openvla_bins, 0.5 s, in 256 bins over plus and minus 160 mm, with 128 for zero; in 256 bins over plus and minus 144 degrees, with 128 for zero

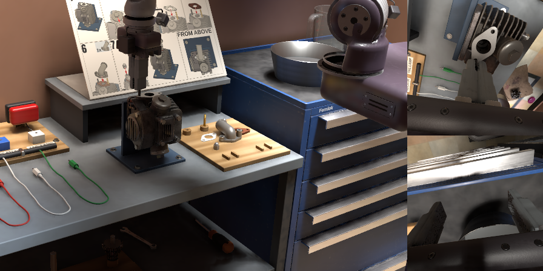R 413 -211 1761, -6 92 40, -80 19 -56, 94. L -147 -118 1525, -6 92 39, 73 30 -61, 4. Base. Camera 703, 6 -92 -40

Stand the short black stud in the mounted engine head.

128 128 128 128 128 128 255 127 124 130 125 173 147 0 128 128 128
